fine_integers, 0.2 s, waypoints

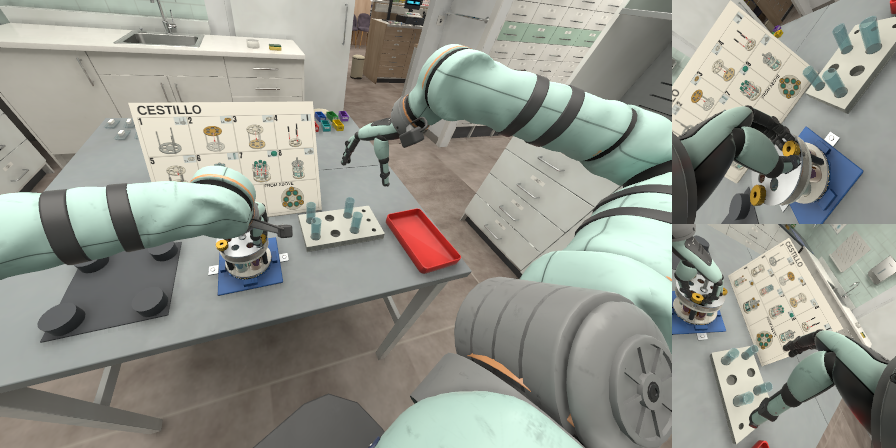R 412 -362 241, 0 0 -100, 98 18 0, 81, tips 13 -10 103, 20 89 104, 6 90 105. L 467 -148 115, -1 1 -100, -85 52 1, 15, tips 12 -26 104, 20 -54 105, 5 -54 104. Base. Camera 140 -55 495, 52 -47 -71, -60 -80 9
41220,-36229,24081,-20113,-24113,-20,8060,1267,-1044,10327,1983,8902,10427,562,8963,10527,46675,-14799,11452,15390,-27338,-131,1530,1210,-2629,10375,2036,-5427,10544,492,-5411,10433,0,0,0

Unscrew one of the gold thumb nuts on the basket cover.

41234,-36215,24082,-20112,-24117,-21,8060,1258,-1031,10331,1984,8901,10427,500,8964,10528,46718,-14859,11478,20854,-23449,-75,47,1312,-3534,10174,1929,-4739,10334,490,-5217,10360,-1,5,1
